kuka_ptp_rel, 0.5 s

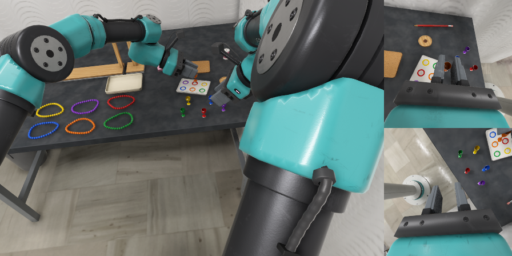R joints -11 44 81 25 54 84, 681 -66 977, -1 65 -76, 100 3 1, 30. L joints -2 63 51 47 53 83, 845 86 920, 30 -82 -50, -94 -34 -1, 17. Camera 168 -217 1431, 61 29 -74, 37 -93 -6

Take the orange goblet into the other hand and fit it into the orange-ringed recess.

R: PTP_REL {A1 -0.06, A2 -0.02, A3 0.02, A4 0.05, A5 -0.21, A6 0.01}
L: PTP_REL {A1 2.03, A2 1.74, A3 2.60, A4 5.73, A5 -13.11, A6 -1.22}
L: GRIP(15.9)
